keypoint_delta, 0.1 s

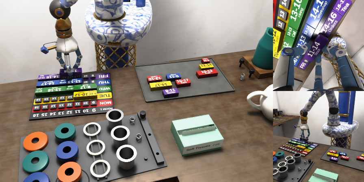R -269 652 876, 1 100 -7, -15 7 99, 30, tips 0 -32 147, 15 10 147, -16 10 147. Base. Camera 706, 1 66 75, 100 -1 0

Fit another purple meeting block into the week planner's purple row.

R500503500498502515502499485t500506498i497497498m501497499 B500500500
